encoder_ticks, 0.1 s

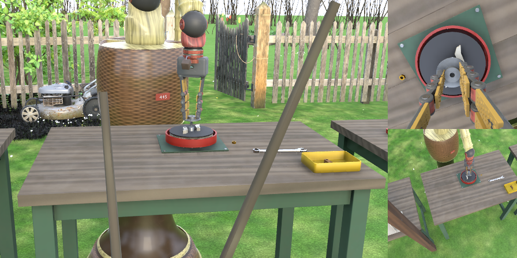R joints 6 16 50 87 0 27 -145, 539 -57 105, 0 0 -100, -66 -75 0, 25. Torso joints 384. Base. Camera 1823 -777 455, -84 48 -27, 49 87 2
2121,2230,2612,3043,2046,2353,398,25,384,0,0,2048

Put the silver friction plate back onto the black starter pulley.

2121,2233,2616,3041,2046,2349,399,17,384,0,0,2048
